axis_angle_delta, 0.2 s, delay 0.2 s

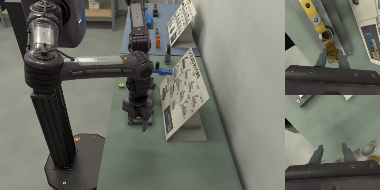R 405 -384 1047, 0 0 -100, 87 -49 0, 50. L 412 -118 976, 0 0 -100, 86 -52 0, 28. Base. Camera 421 -1049 1754, 0 77 -64, 100 2 3

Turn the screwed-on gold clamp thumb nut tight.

right position: 0.0 0.0 0.0
left position: 0.0 0.0 0.0; rotation: 0.00 0.00 -1.00 53.4; gripper: 0.0
base: 0.0 0.0 0.0
